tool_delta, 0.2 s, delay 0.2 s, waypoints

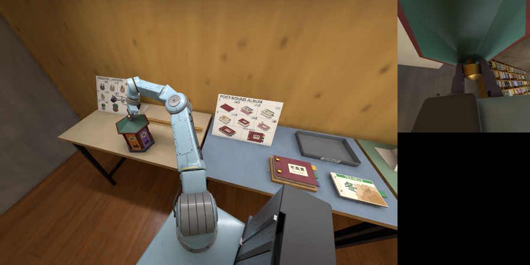R -419 507 669, -39 89 -23, 51 0 -86, 27. Camera 738, 0 69 72, 100 0 0

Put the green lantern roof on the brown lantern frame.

R504500507500500500489
